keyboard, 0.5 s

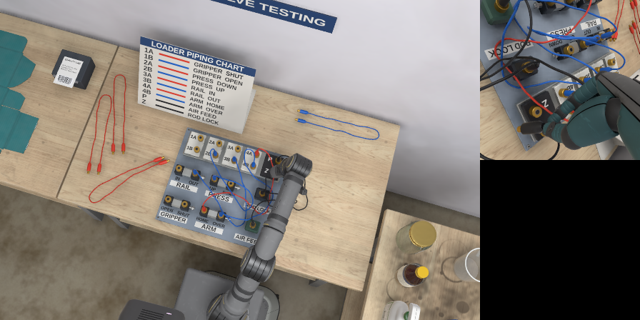R 182 1780 491, 40 89 22, -91 40 7, 0, tips 14 33 104, 14 45 105, 6 37 53. Base. Camera 1957, 2 96 29, 100 -2 0

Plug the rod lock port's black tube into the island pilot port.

> a14 f52 w39 i1 e8 j17
